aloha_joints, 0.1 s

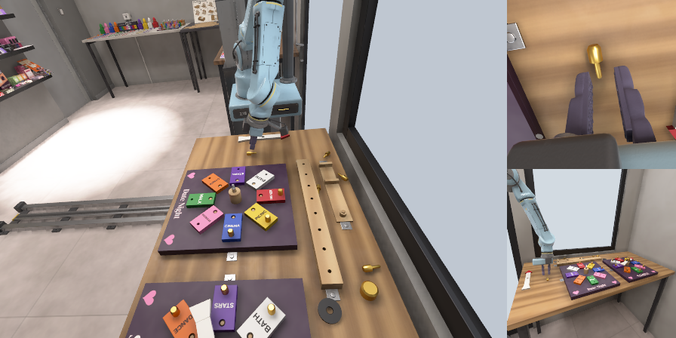R joints -19 42 -17 121 -17 28 95, 477 -7 25, -6 -27 -96, -100 -3 7, 19. Torso joints 510. Base. Camera 1169 35 471, -78 -6 -62, 1 99 -10
[-0.333, 0.731, -0.296, 2.112, -0.291, 0.485, 1.663, 0.27, 0.510, 0.000, 0.000, 0.000]

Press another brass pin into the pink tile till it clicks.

[-0.106, 0.693, -0.126, 2.121, -0.096, 0.454, 1.396, 0.33, 0.511, 0.000, 0.000, 0.000]
